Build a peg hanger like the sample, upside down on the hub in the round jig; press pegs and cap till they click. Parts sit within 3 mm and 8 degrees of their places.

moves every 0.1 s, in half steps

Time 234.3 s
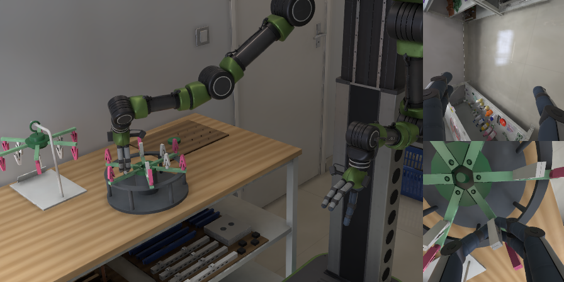C524 R410704658498600491529492405002t500490645i512510646m488509646e495639683 L578708575450571450551571549126t500575645i512426647m488426647e658676652

Ri500493497m500498499
Rt500506498
R504506500t500505498
R504512500i500492497
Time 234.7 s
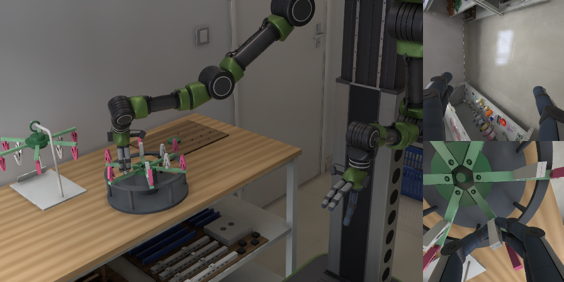C524 R410704658498600491529492405002t500491645i512510646m488509645e495639683 L578708575450571450551571549126t500575645i512426647m488426647e658676652

R504516500
R504520500
R504522502
R504522502t500506498i500491497m500498500
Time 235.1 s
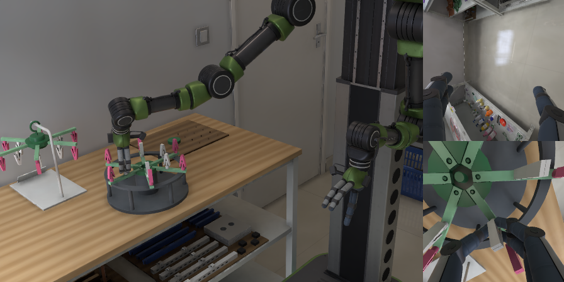C524 R410705658498600491529492405001t500491645i512510646m488509645e494638682 L578707575449571450550571549126t500575645i512426647m488426647e658676652

R504514502m500497500
R502500502
R504494500
R504492500i500492497
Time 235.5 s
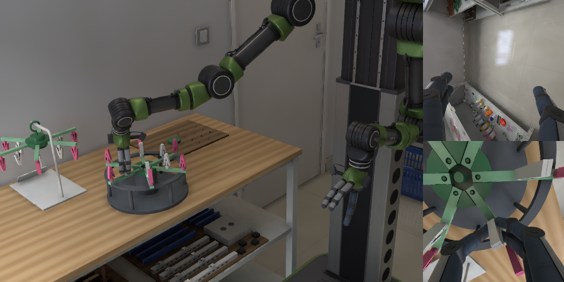C524 R410706658498600491529492405001t500491645i512510646m488509646e494638682 L578708575450571450551571549126t500575645i512426647m488426647e658676652

R504492500t500505498m500498499
Ri500493497m500499499
Rt500502499i500495498m500501500
hold
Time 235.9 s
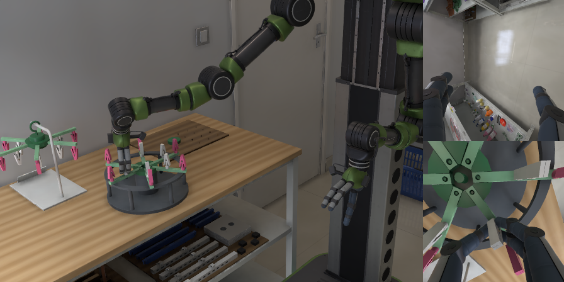C524 R410705658498600491529492405002t500490645i512510646m488509646e495639682 L578708575450571450551571549126t500575645i512426647m488426647e658676652

hold
hold
R502500500i500496498
Rt500501500i500499500
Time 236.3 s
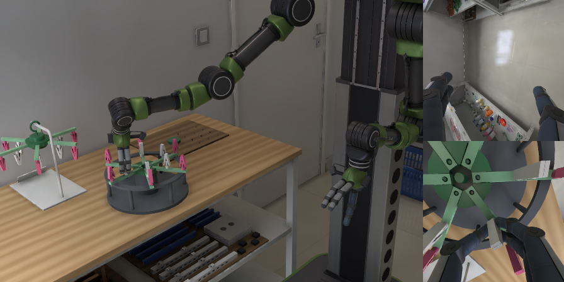C524 R410705658498600491529492405003t500490645i512510646m488509646e495639682 L578708575450571450551571549126t500575645i512426647m488426647e658676652

R502500502t500499500i500501500m500501500
R502496502t500498500i500502500m500502500
R504476502t500496500i500503500m500504500
R504452500t500495500i500504500m500505500
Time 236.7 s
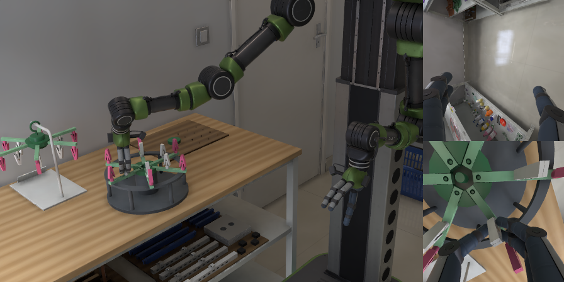C524 R410705658498600491529492405007t500488645i512512646m488511646e495639683 L578707575450571450551571549126t500575645i512426647m488426647e658676652

R504426502t500488500i500512500m500513500
R505410511t500481500i500519500m500520501
R514412542500496500500t500475500i500525500m500526501
R525424579502490500500t500481500i500519500
